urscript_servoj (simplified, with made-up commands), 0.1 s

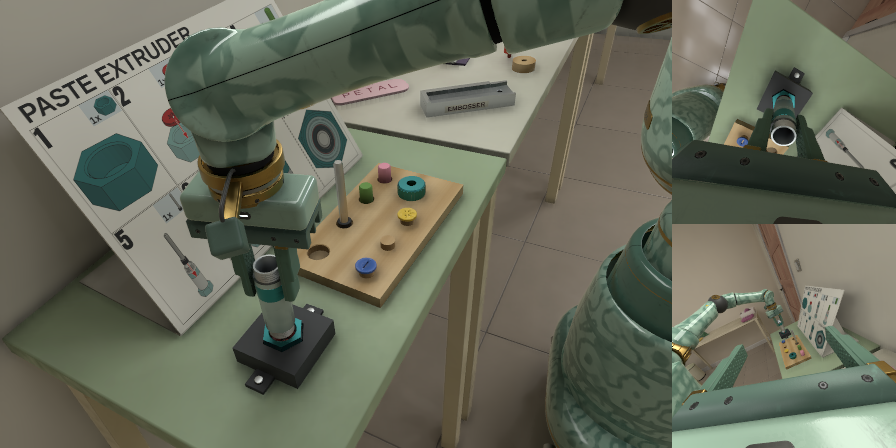R joints 36 28 0 142 -119 81 -20, 400 -96 328, 36 93 -7, 92 -37 -16, 110. L joints -53 127 33 60 -81 83 65, 539 543 104, 1 0 -100, 99 10 1, 31. Torso joints 293. Base. Camera 316 859 478, 32 -71 -63, -94 -34 -9
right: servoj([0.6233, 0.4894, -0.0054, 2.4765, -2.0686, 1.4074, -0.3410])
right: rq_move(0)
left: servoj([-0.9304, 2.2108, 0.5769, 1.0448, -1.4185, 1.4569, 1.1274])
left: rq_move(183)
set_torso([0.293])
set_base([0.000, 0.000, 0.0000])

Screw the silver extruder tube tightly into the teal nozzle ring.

left: servoj([-0.9434, 2.2106, 0.5800, 1.0453, -1.4133, 1.4421, 1.1333])
left: rq_move(197)
set_base([0.000, 0.000, 0.0002])
